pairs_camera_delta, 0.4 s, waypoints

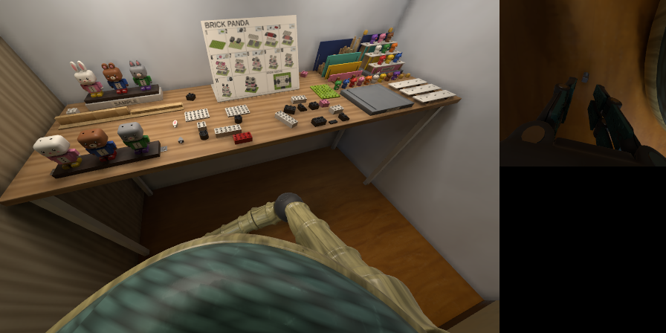R -245 536 968, 1 64 77, 9 76 -64, 32. Base. Head 15 50. Camera 1158, 0 -64 -77

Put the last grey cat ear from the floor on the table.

position x=+1 y=+29 z=+35 | base forward=+0 left=+0 turn_left=+0.0
